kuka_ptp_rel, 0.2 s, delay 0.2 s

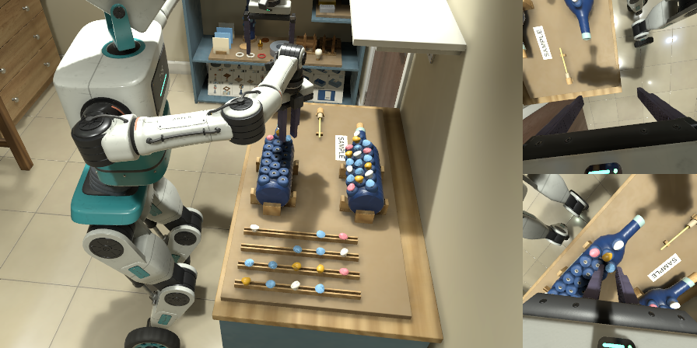R joints 96 -1 -93 70 -84 89 -50, 479 57 154, 0 0 -100, 87 50 0, 28. L joints 129 66 -116 99 106 -98 114, 431 383 253, 0 0 -100, -99 12 0, 128. Torso joints 341. Base. Camera 385 -976 988, 1 72 -69, 100 -1 0

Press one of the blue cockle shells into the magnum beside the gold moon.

R: PTP_REL {A1 -0.08, A2 1.33, A3 -0.09, A4 3.04, A5 -0.13, A6 -0.29, A7 1.69}
L: PTP_REL {A1 -0.06, A2 0.03, A3 -0.03, A4 -0.11, A5 -0.02, A6 0.04, A7 -0.13}
